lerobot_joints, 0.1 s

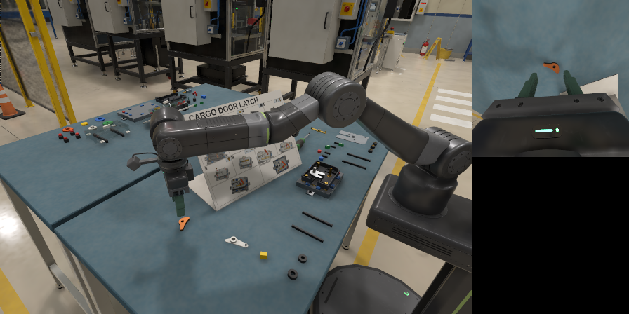R joints -52 72 20 0 88 -7, 577 550 83, 0 -1 -100, 86 -51 0, 53. Torso joints 487. Base. Camera 141 887 553, 51 -69 -52, -80 -60 2
{"j1.pos": -51.7, "j2.pos": 71.6, "j3.pos": 20.3, "j4.pos": -0.1, "j5.pos": 88.4, "j6.pos": -7.3, "grip.pos": 48, "t1.pos": 487.0, "forward.pos": 0.0, "left.pos": 0.0, "turn_left.pos": 0.0}

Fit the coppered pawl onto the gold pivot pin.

{"j1.pos": -51.6, "j2.pos": 75.0, "j3.pos": 17.9, "j4.pos": -0.1, "j5.pos": 87.0, "j6.pos": -4.9, "grip.pos": 51, "t1.pos": 487.1, "forward.pos": 0.1, "left.pos": -0.1, "turn_left.pos": 0.0}
